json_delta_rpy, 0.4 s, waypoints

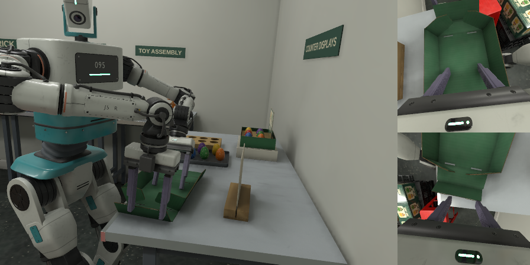R 487 -218 831, -9 -2 -100, 98 20 -9, 74. L 423 10 798, 9 -50 -86, -98 -18 0, 86. Base. Camera 847 -768 1200, -37 90 -24, 92 39 5

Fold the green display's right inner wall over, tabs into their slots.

{"right": {"position": {"x": -1.2, "y": 20.7, "z": -18.0}, "rotation": {"roll": -0.5, "pitch": 4.8, "yaw": -0.7}}, "left": {"position": {"x": -2.1, "y": -0.5, "z": -11.8}, "rotation": {"roll": 0.4, "pitch": 0.0, "yaw": -0.1}}, "base": {"forward": 0.0, "left": -0.1, "turn_left": 0.0}}
